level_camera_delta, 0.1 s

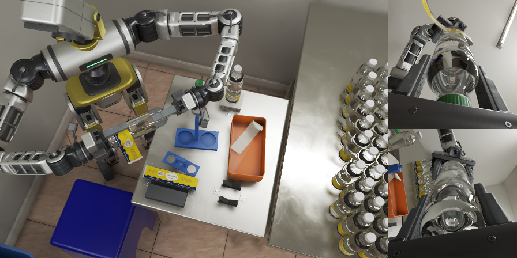R -204 1015 472, 88 -1 48, -1 -100 -1, 59. L -117 1014 515, -88 2 -48, 19 -91 -38, 58. Base. Camera 1393, 0 90 43, 100 0 0

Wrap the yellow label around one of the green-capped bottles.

R500500500499501500493 L499499500500500501491
